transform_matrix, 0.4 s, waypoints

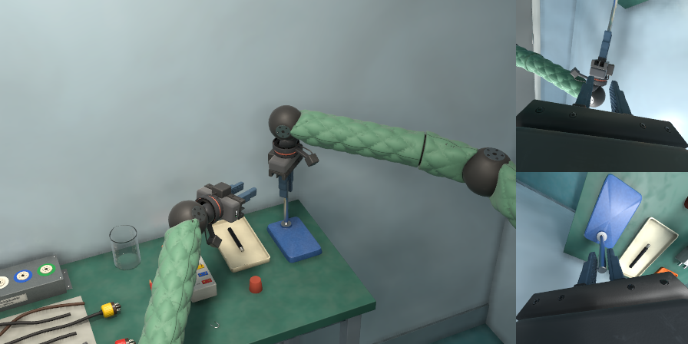R 933 186 139, 0 0 -100, -64 77 0, 19. L 847 332 243, 49 -85 -19, 87 50 0, 29. Camera -558 855 1364, 76 -30 -58, -38 -92 -2
right matrix: -0.767 -0.642 0.002 0.933 -0.642 0.767 0.004 0.186 -0.004 0.002 -1.000 0.139; gripper: 0.019
left matrix: -0.099 0.868 0.487 0.847 0.165 0.497 -0.852 0.332 -0.981 -0.004 -0.193 0.243; gripper: 0.029

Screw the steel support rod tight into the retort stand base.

right matrix: 0.013 -1.000 0.001 0.932 -1.000 -0.013 0.001 0.187 -0.001 -0.001 -1.000 0.139
left matrix: -0.097 0.867 0.489 0.847 0.166 0.498 -0.851 0.332 -0.981 -0.001 -0.192 0.242
